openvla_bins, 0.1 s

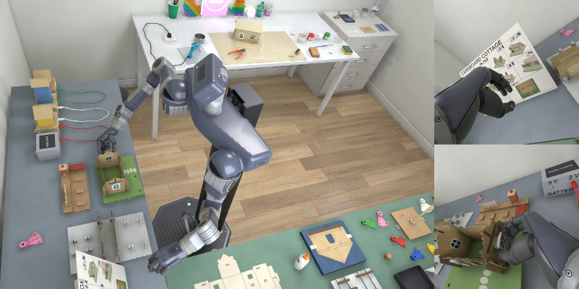R -540 49 1624, 22 97 -12, -96 19 -21, 23, tips 15 23 125, 24 70 126, 7 52 124, -10 41 61, -21 40 55. L -219 444 1202, -45 70 55, 76 -2 65, 18, tips 15 -30 125, 23 -63 125, 6 -63 126, -9 -40 65, -22 -39 60. Base. Camera 2147, 17 -65 -74

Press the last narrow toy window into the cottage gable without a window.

128 129 127 128 128 128 23 128 128 128 128 128 128 128 128 128 128 128 128 128 128 128 128 128 128 128 128 128 50 128 128 128 128 128 128 128 128 128 128 128 128 128 128 128 128 128 128
